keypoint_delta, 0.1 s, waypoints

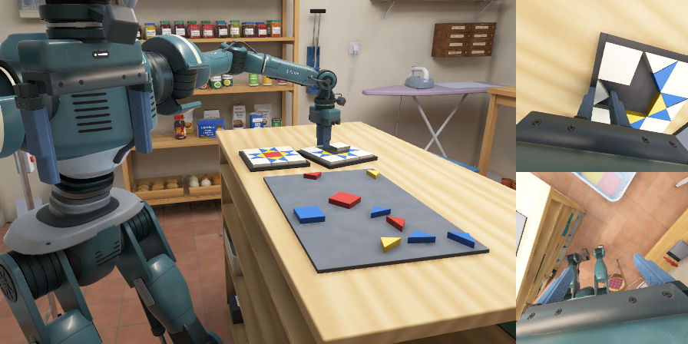R -174 123 416, 0 100 0, -54 0 -84, 110. L 211 349 1269, 0 100 0, 46 0 -89, 25. Base. Camera 376, -1 33 94, 100 2 0

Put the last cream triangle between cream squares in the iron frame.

L500500500503500495497500506 B500500500
